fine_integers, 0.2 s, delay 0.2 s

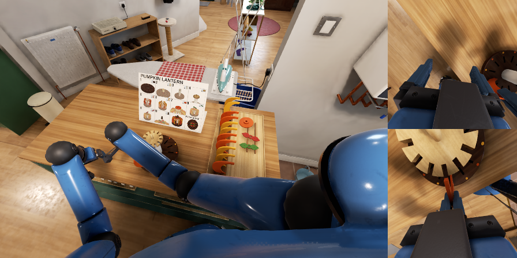R 514 124 998, 5 -6 -100, -78 -63 0, 9. L 536 313 1029, 37 8 -93, 21 -98 0, 94. Base. Camera 101 -22 1681, 57 -18 -80, -30 -95 0
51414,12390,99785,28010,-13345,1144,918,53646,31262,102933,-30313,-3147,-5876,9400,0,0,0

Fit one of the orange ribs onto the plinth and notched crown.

52315,11219,99105,28427,-13697,-530,0,53633,31263,102953,-30311,-3147,-5876,9400,-16,7,2
